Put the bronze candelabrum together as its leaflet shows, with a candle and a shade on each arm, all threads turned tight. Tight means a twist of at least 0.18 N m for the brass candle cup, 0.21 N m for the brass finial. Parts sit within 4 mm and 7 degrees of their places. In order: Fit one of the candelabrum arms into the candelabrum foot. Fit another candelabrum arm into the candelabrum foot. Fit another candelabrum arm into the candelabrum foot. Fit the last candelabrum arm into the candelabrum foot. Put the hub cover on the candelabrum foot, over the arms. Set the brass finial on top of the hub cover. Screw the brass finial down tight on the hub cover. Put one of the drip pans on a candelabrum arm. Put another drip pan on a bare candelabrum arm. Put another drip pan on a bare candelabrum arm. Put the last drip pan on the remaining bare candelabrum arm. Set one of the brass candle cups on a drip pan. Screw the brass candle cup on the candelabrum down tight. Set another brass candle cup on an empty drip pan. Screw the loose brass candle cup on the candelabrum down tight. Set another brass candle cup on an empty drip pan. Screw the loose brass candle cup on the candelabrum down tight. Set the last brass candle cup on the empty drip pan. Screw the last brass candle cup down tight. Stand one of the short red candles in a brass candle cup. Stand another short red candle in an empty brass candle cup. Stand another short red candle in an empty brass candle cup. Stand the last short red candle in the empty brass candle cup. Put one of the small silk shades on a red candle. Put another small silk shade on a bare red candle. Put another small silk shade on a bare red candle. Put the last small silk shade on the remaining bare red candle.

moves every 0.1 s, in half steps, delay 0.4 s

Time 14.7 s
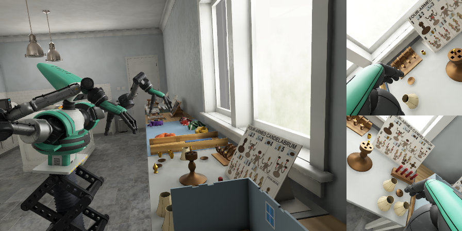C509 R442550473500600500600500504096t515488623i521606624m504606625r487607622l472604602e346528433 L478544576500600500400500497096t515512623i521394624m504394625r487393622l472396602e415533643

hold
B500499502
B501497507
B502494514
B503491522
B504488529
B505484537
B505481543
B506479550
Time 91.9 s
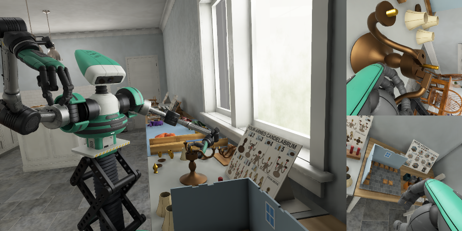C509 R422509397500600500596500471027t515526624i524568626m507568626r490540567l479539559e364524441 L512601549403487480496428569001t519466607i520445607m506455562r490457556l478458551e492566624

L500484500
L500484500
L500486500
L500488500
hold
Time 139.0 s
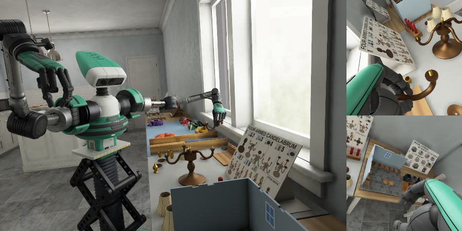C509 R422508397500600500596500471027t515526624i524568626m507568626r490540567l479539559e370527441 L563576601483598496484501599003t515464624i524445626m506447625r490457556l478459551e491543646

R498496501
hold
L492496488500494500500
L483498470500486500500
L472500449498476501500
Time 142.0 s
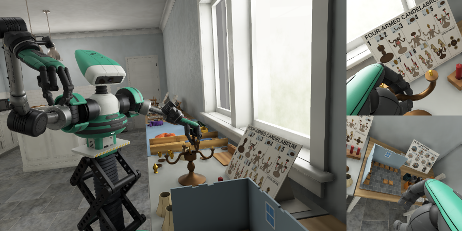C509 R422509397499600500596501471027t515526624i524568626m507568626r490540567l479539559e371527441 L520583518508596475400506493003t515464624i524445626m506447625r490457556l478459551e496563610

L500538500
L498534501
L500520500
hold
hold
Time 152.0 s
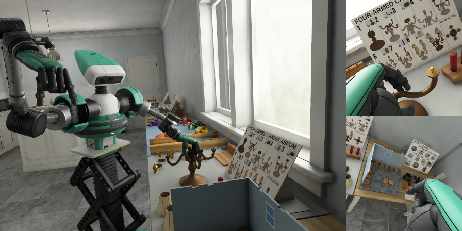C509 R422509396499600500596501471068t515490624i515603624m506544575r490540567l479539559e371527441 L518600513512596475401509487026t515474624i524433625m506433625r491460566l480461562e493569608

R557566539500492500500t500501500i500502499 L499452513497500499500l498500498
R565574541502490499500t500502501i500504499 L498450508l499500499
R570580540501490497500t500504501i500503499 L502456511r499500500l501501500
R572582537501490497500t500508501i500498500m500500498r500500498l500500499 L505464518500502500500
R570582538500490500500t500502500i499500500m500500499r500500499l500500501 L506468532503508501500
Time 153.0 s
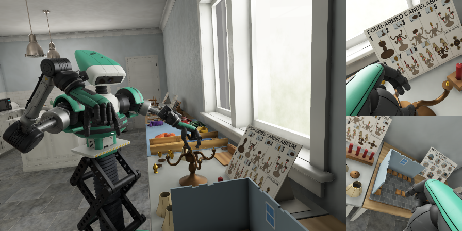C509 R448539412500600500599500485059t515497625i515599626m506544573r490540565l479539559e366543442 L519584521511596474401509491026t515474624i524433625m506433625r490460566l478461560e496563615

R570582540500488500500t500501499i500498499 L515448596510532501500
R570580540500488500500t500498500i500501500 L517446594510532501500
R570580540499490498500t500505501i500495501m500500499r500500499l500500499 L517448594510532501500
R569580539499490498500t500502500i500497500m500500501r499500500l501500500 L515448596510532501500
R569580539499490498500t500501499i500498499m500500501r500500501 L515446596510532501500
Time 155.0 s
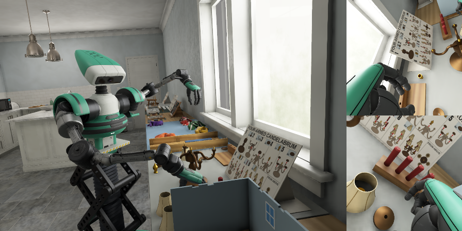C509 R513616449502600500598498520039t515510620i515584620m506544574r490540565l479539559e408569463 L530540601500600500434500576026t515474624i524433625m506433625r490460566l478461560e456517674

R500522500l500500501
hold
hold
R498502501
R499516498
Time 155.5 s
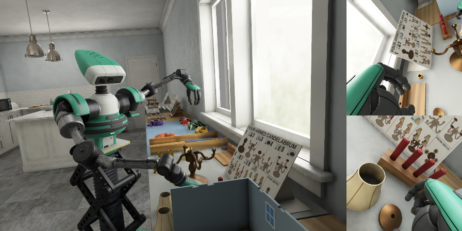C509 R513625449503600500598497521040t515509617i515584618m506543574r490540566l479539559e409571466 L530540601500600500435500576026t515474624i524433625m506433625r490460566l478461560e456517674

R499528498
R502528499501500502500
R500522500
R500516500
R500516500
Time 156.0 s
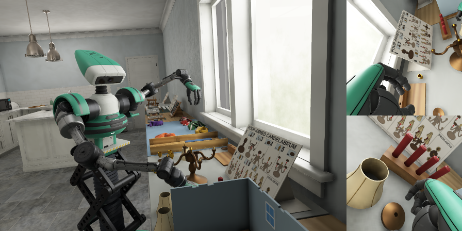C509 R513628449503600500598497521041t515508617i515585618m506543575r490540566l479539559e410571467 L530540601500600500435500576026t515474624i524433625m506433625r490460566l478461560e456517674

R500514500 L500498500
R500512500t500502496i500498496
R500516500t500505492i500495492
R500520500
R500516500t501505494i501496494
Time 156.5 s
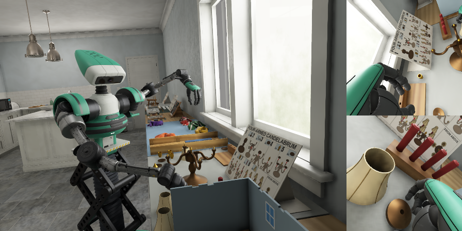C509 R513633449502600501598498521041t515508617i515585618m506543575r490540566l479539559e412572469 L530540601500600500435500576026t515474624i524433625m506433625r490460566l478461560e456517674

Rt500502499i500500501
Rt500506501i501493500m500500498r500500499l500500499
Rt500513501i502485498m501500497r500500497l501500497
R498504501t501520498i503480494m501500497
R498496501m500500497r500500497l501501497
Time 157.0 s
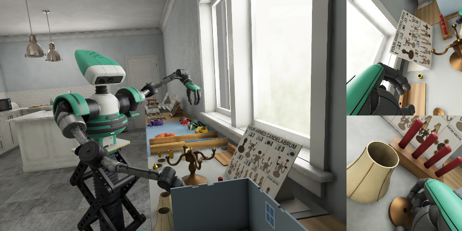C509 R513636448502600501598498521033t516514608i515580609m506543575r490540566l479539559e413572470 L530540601500600500435500576026t515474624i524433625m506433625r490460566l478461560e456517674

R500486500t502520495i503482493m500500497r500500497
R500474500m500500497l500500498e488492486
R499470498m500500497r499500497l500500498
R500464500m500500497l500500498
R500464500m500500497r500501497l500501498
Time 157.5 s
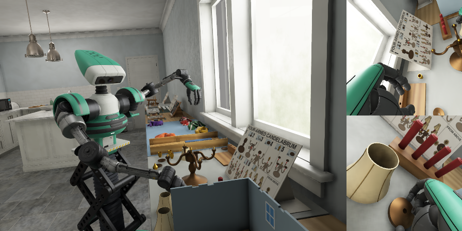C509 R513635449502600501598498521030t515516610i516577610m506544570r491540561l479540556e412572469 L530540601500600500435500576026t515474624i524433625m506433625r490460566l478461560e456517674

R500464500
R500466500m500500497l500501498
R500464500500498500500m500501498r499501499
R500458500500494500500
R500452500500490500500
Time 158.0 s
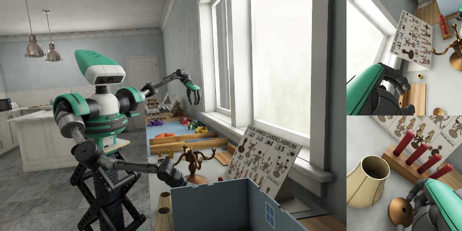C509 R513627449502600501598498521029t516516609i516578610m506544565r490541558l479541553e410570466 L530540601500600500435500576026t515474624i524433625m506433625r490460566l478461560e456516674

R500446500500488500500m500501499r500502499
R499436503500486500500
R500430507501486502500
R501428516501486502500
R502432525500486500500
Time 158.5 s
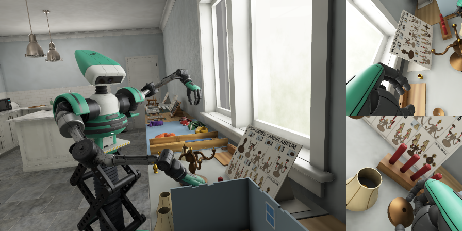C509 R513616449502600500596498527030t516516609i516578610m506545563r490542556l478541551e409567464 L530540600500600500435500576026t515474624i524433625m506433625r490460566l478461560e456516674

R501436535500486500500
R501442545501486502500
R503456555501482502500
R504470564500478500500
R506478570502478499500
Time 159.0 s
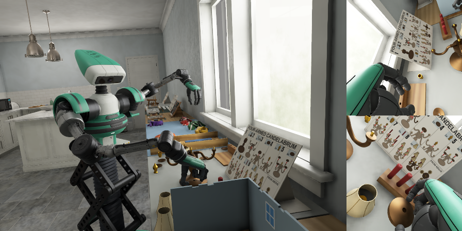C509 R513599453502600500592498539030t516516609i516578610m506545562r490543556l478541551e411562461 L530540600500600500435500576026t515474624i524433625m506433625r490460566l478461560e456516674

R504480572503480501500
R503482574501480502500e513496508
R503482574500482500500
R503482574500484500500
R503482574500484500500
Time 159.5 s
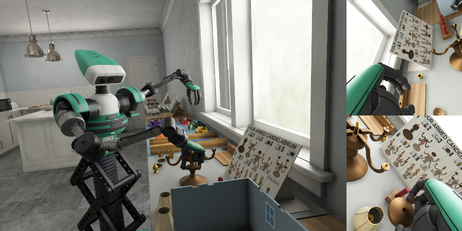C509 R514591470501600501584498555030t516516609i516578610m506545562r490543556l478541551e414561464 L530540600500600500435500576026t515474624i524433625m506433625r490460566l478461560e456516674

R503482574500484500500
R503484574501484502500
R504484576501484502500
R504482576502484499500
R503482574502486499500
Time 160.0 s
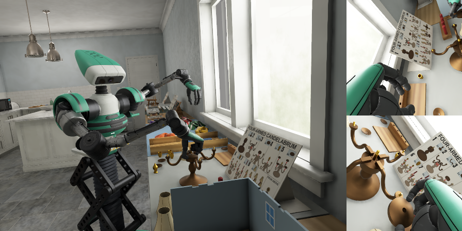C509 R515587489501600501574499567030t516516609i516578610m506545562r490543556l478541551e418561467 L530540600500600500435500576026t515474624i524433625m506433625r490460566l478461560e456517674

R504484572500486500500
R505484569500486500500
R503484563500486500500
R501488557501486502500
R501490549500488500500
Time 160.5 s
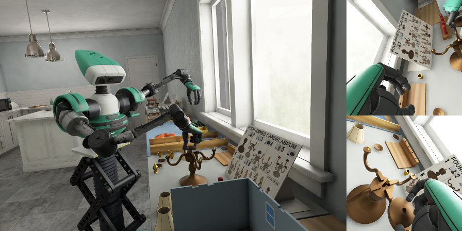C509 R516583509500600501564499577030t516516609i516578610m506545562r490543556l478541551e424560473 L530540600500600500435500576026t515474624i524433625m506433625r490460566l478461560e456517674

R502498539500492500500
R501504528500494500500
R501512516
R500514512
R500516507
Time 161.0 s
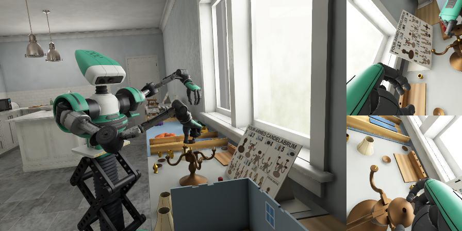C509 R516581523500600501555499583030t516516609i516578610m506545562r490543556l478541551e429559480 L530540601500600500435500576026t515474624i524433625m506433625r490460566l478461560e456517674

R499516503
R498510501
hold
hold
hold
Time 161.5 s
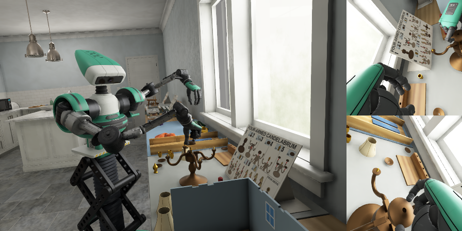C509 R516585526500600501554499584030t516516609i516578610m506545562r490543556l478541551e429560481 L530540601500600500435500576026t515474624i524433625m506433625r490460566l478461560e456517674

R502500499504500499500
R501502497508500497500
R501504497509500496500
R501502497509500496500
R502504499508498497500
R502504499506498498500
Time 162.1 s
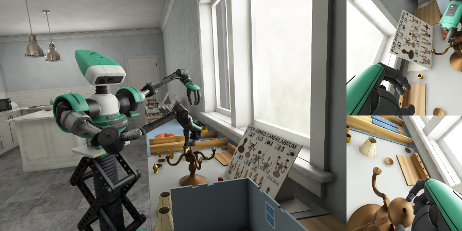C509 R517586526500600504554496584030t516516609i516578610m506545562r490543556l478541551e428562481 L530540601500600500435500576026t515474624i524433625m506433625r490460566l478461560e456517674

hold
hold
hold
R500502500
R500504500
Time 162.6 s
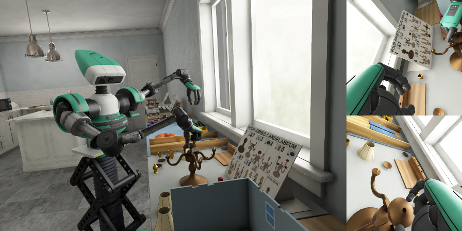C509 R517587525502599510553490584030t516516609i516578610m506545562r490543556l478541551e427564481 L530540601500600500435500576026t515474624i524433625m506433625r490460566l478461560e456517674

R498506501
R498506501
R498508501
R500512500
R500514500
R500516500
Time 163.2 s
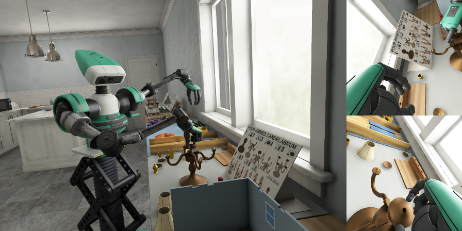C509 R517588526502599510553490584030t516516609i516578610m506545562r490543556l478541551e427564481 L530540601500600500435500576026t515474624i524433625m506433625r490460566l478461560e456517674

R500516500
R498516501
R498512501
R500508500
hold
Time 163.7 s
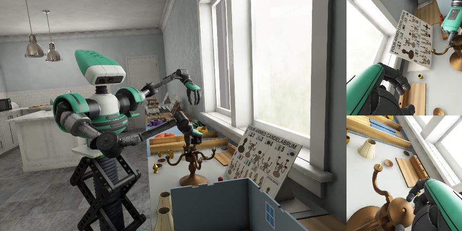C509 R517592526502599510554490584030t516516609i516578610m506545562r490543556l478541551e426566482 L530540601500600500435500576026t515474624i524433625m506433625r490460566l478461560e456517674

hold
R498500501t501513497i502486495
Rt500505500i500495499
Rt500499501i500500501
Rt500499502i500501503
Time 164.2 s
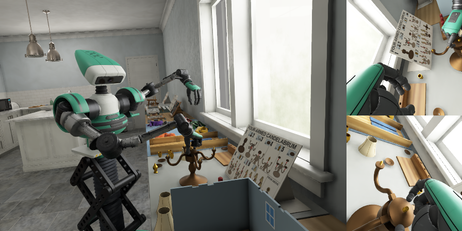C509 R517595526503599510553490584031t516516609i515578610m506545562r490543556l478541551e426567482 L530540601500600500435500576026t515474624i524433625m506433625r490460566l478461560e456517674

Rt499498503i500502504
R500502500t500498505i500503505
Rt499498505i500503506
Rt500499503i500502505
Rt500498503i500501502m500499502r500499501l500499501
Rt501498501i500501499m500499505r500499502l501498503
R500496500t500497500m500499506r500498506l501498505 L497502499500502500500
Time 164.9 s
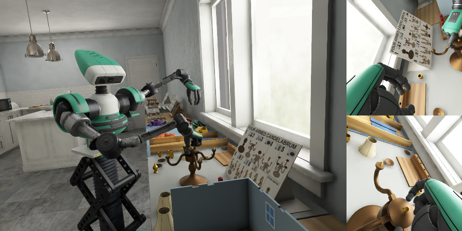C509 R517595526503599510553490584036t515513614i515582616m506545562r490543556l478541551e426567482 L530540601500600500435500576026t515474624i524433625m506433625r490460566l478461560e456517674

R500482500i500502499m500500506r500499504 L487512494500510500500
R500466500m500500506 L475526488500522500500t500501501i499499500m500499500
R499454498m500499505r500498503l500500502e506478491 L464538481500532500500
R498452497r500498503e505476489 L457544478500536500500m500499500
R492454491r500499503l500500502 L456544476500538500500
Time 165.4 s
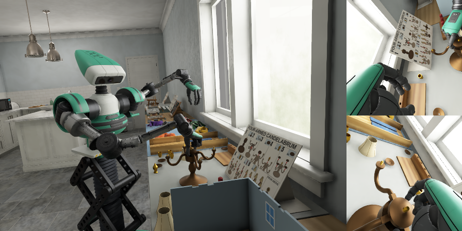C509 R517594526502599510554490584039t515509617i515584618m506544568r490541560l479539555e426566482 L530540600500600500436500576026t515474624i524433625m506433625r490460566l478461560e456517674

R485462484500502500500l500500502 L456546476500540500500t500501500i500499500m500499500
R478470474500512500500r500501501 L455546475500540500500
R470476465498520501500r500501501 L453548476500538500500m500499500
R454474449498528501500 L453548476498538501500i500499500
R440468434498532501500r500500501 L454546477498538501500t500501500m500499500
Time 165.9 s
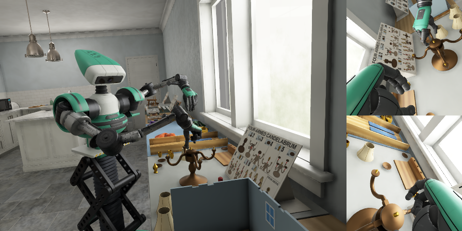C509 R516583525503599510554490584040t515509617i515585618m506543574r490539564l478539558e427562479 L520551595500600500461500592028t515475625i523432625m506431625r490460566l478461560e453517675

R431464424498534501500 L456546476500540500500
R428460420497536502500 L456546476500540500500t500502500i500499500m500499500
R427460419498536504500 L456546476501538502500
R427460419498536504500 L454546477501538502500i500499500m500499500
R425460418499536503500 L454548477500540500500
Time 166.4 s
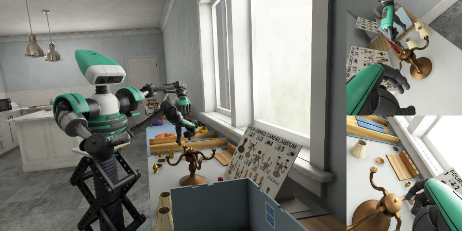C509 R505576512505600508571491570040t515509617i515585618m506543574r490540566l478539559e413565466 L508563589500600500495500600031t515476625i523430625m506430626r490460566l478461560e455519675

R425460418499538503500 L456546476500540500500t500501500i500499500m500499500
R426460417498538504500 L455546475500538500500
R426460417498536504500 L456546476500538500500t500501500i500499500m500499500
R426460417498536504500 L456546476500538500500
R426460417499538506500 L456546476500538500500t500501500i500499500m500499500
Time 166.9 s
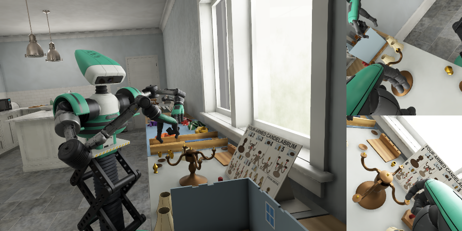C509 R486565490506600505590493544040t515509617i515585618m506543574r490540566l478539559e394564453 L497576583500600500531500595034t515477625i523429625m507429626r490460566l478461560e461523673

R428460416501538504500 L454548477500540500500
R426460417499536503500 L454546477500540500500t500502500i500499500m500499500
R426460417498536504500 L456546476498538501500i500499500
R426460417499536506500 L456546476498538501500i500499500m500499500
R429460417501536504500e430456496 L454546477500540500500i500499500
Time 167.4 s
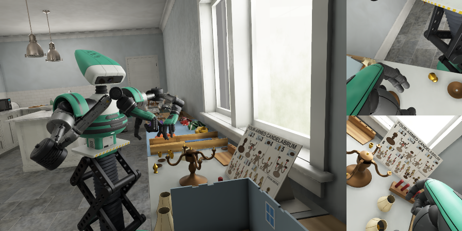C509 R467555469504600502599496511040t515509617i515585618m506543574r490540566l478539559e375558446 L485588576501600500561499579036t515479625i523428625m507427626r490460566l478461560e471529668

R431462421499536503500 L456546476500540500500t500501500i500499500m500499500
R439468432499532503500 L456546476500538500500
R450474446499524503500 L457544478500538500500t500501500i500499500m500499500
R467482464499516503500 L465536483500538500500
R481490479499510503500 L474530486500534500500
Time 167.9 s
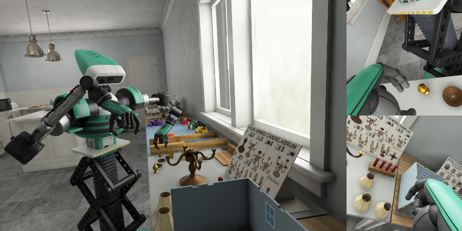C509 R449545447502600501598498479040t515509617i515585618m506543574r490540566l478539559e356548444 L473601570500600500585500552039t515480625i523426625m507426626r490460566l478461560e481540659

R493496490 L479530490500522500500e516522470
L483534492
L489534495
L493530497
L498518501
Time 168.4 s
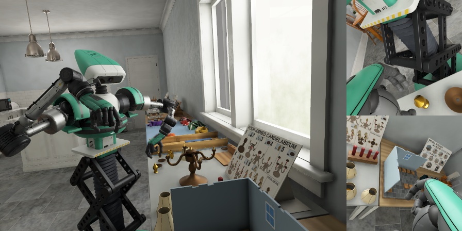C509 R439540437500600500593500462040t515509617i515585618m506543574r490540566l478539559e349543445 L464611565500600500597500522041t515481625i524425625m507425626r490460566l478461560e488550648

hold
hold
hold
hold
L504514499
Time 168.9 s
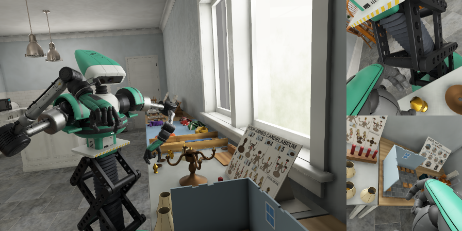C509 R439540436500600500593500462040t515509617i515585618m506543574r490540566l478539559e349543445 L462618564500600500598500521041t515481625i524425625m507425626r490460566l478461560e488552647

L507528500
L507534500
L504530499
L500524500
L500518500
L500510500
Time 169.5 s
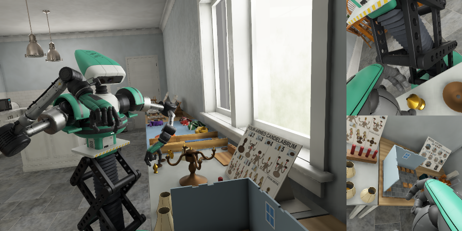C509 R439540436500600500593500462040t515509617i515585618m506543574r490540566l478539559e349543445 L464622564500600500598500521041t515481625i524425625m507425626r490460566l478461560e488554646

hold
hold
Lt500496500i500503500m500504500
Lt500494500i500508500m500509500
Lt500494500i500510500m500506500
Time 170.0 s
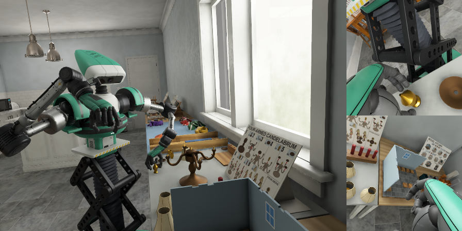C509 R439540436500600500593500462040t515509617i515585618m506543574r490540566l478539559e349543445 L464627564500600500598500521041t515481625i524425625m507425626r490460566l478461560e488555645

Lt500495500i500505500m500506500
Lt500495500i500504500m500504500
Lt501497499i500502499m500502499r500500499
Lt501491498i499505499m499504498r500500497l501499498
Lt502485496i499508498m499506497
Lt501485496i499508498r500500497l501499497
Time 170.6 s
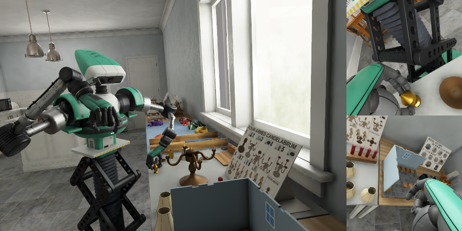C509 R439540436500600500593500462040t515509617i515585618m506543574r490540566l478539559e349543445 L464626564500600500598500521025t515474625i524434626m507434626r490460566l478461560e488555645

Lm500506498r500500497
Lt501485496i499510498m500507498r500500497l500500498
Lr500500497l500500498
Lt502486496r500500497l500500498
L498498501t502488497i499507498m500505498l500499498
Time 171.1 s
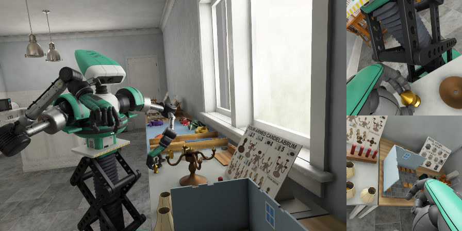C509 R439540436500600500593500462040t515509617i515585618m506543574r490540566l478539559e349543445 L464627564500600500598500521023t515472624i524434625m506435625r490460563l479460556e488555645

L500482500t501489497r500499497l500499498
L500466500t501490498i499506498m500503499l500499498
L505456497t501491498l500499498
L510454493500498500500r500499499
L516458487500492500500
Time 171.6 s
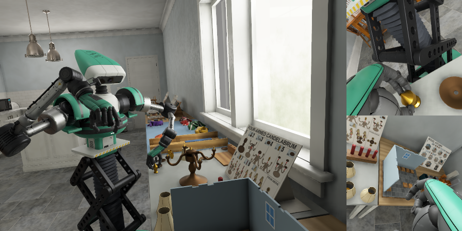C509 R439540436500600500593500462040t515509617i515585618m506543574r490540566l478539559e349543445 L464625564500600500598500521022t515473624i524435626m506436625r490460558l478459553e488555645

L521464484500484500500r500499499
L534462475501478502500
L546452465501472502500
L557440455500466500500e513482487
L565432450500462500500e515480483
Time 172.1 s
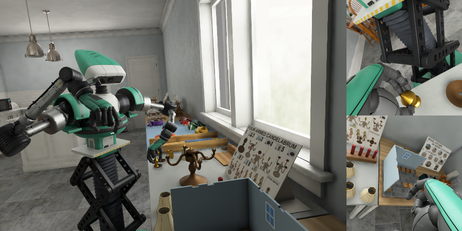C509 R439540436500600500593500462040t515509617i515585618m506543574r490540566l478539559e349543445 L467615562500600500596500526023t514473624i524435626m506436625r490458556l478458551e489552646

L570430447500460500500
L570430447500460500500
L570430449500460500500
L570430449500460500500
L570430447500460500500
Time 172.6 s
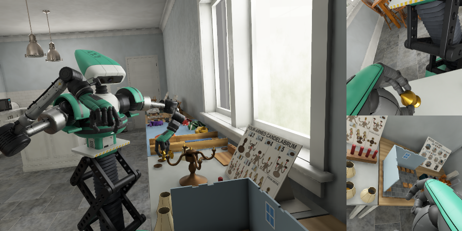C509 R439540436500600500593500462040t515509617i515585618m506543574r490540566l478539559e349543445 L482600551499600500584501554023t514473624i524435626m506436625r490458556l478458551e492548643

L570428447500460500500
L569428448500460500500e520476461
L568430451500462500500e518476462
L561438455500466500500e517476460
L551448462499470498500
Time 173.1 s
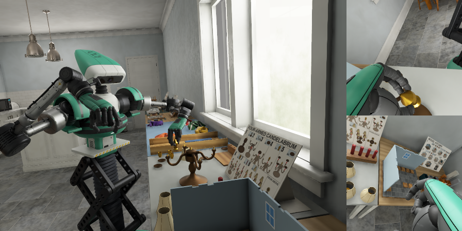C509 R439540436500600500593500462040t515509617i515585618m506543574r490540566l478539559e349543445 L500581537498600500559501581023t514473624i524435626m506436625r490458556l478458551e497545634

L539470472499478498500
L526492481499484498500
L513512491
L505520497
L500516500
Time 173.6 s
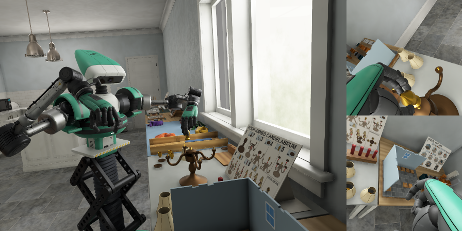C509 R439540436500600500593500462040t515509617i515585618m506543574r490540566l478539559e349543445 L515567526498600500534501594023t514473624i524435626m506436625r490458556l478458551e501540625

hold
hold
hold
L498506501
L499514503
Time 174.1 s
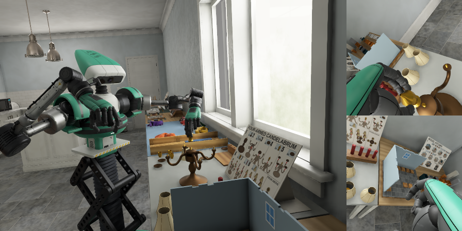C509 R439540436500600500593500462040t515509617i515585618m506543574r490540566l478539559e349543445 L517571525498600500531501595023t514473624i524435626m506436625r490458556l478458551e501541624

L499520503499500498500
L498520504
L497518502
L498516501
L499512498
L500510500
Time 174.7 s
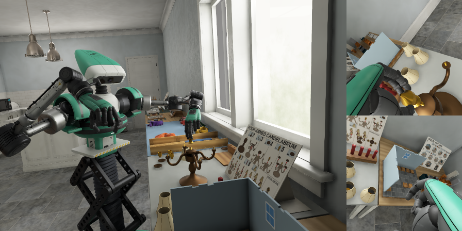C509 R439540436500600500593500462040t515509617i515585618m506543574r490540566l478539559e349543445 L517575526499600499531501595023t514473624i524435626m506436625r490458556l478458551e500543625

hold
hold
hold
L500502500
L500504500
